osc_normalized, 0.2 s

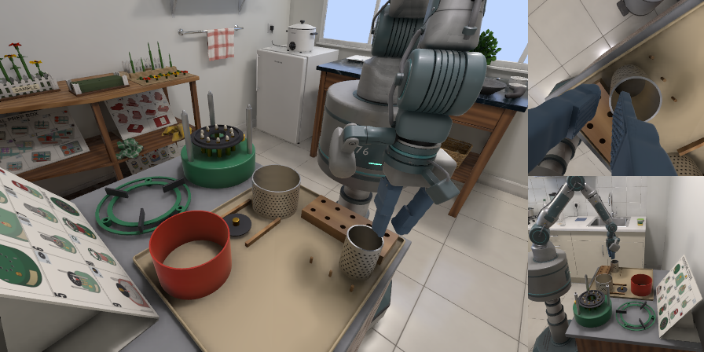R 516 67 119, 0 0 -100, 38 -92 0, 18. Base. Camera 917 19 454, -75 -35 -56, -43 90 2

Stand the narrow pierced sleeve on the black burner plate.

[0.007, -0.004, -0.051, 0.000, 0.000, 0.000, 0.60, 0.000, 0.000, 0.000]
